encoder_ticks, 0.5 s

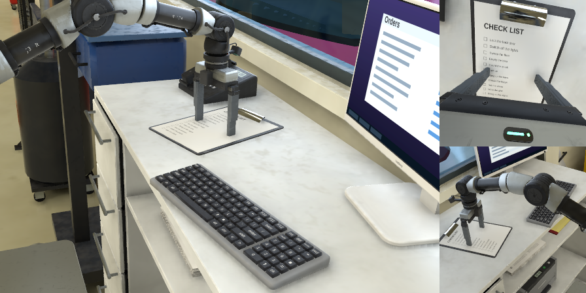R joints -10 59 1 47 -1 74 -8, 682 118 16, 1 0 -100, 32 -95 0, 128. Torso joints 280. Camera 143 -1201 580, 36 84 -41, 93 -37 3
1939,2714,2064,2585,2035,2891,1954,128,280

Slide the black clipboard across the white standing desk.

1962,2617,2038,2791,2059,2784,2043,128,279
